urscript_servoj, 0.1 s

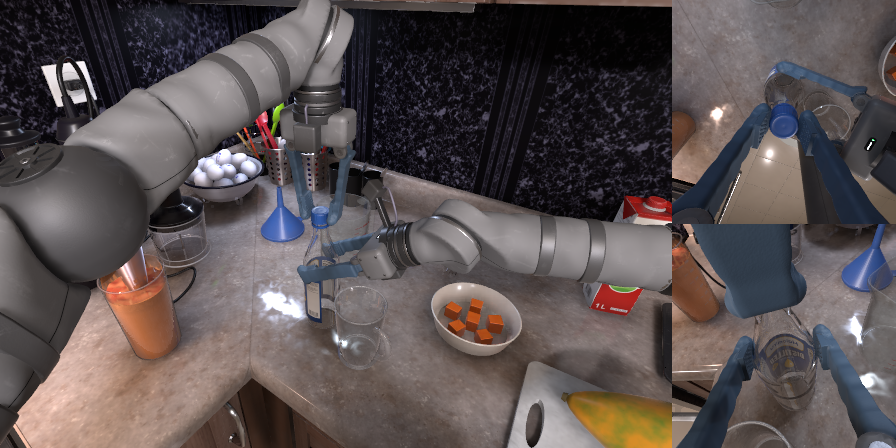R joints 87 56 -93 115 -124 33 -163, 610 -102 135, 58 63 -51, 74 -67 0, 62. L joints 105 -15 -80 33 -136 133 145, 608 -105 238, 1 0 -100, -58 -82 0, 29. Camera 107 -19 538, 82 -18 -54, -22 -98 0
servoj([1.5120, 0.9832, -1.6240, 2.0128, -2.1673, 0.5771, -2.8534]) # right
rq_move(127) # right
servoj([1.8275, -0.2586, -1.3974, 0.5719, -2.3754, 2.3139, 2.5343]) # left
rq_move(195) # left

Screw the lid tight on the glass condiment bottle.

servoj([1.5121, 0.9829, -1.6240, 2.0120, -2.1646, 0.5762, -2.8545]) # right
rq_move(146) # right
servoj([1.8318, -0.2557, -1.4178, 0.5756, -2.3440, 2.2995, 2.3533]) # left
rq_move(215) # left
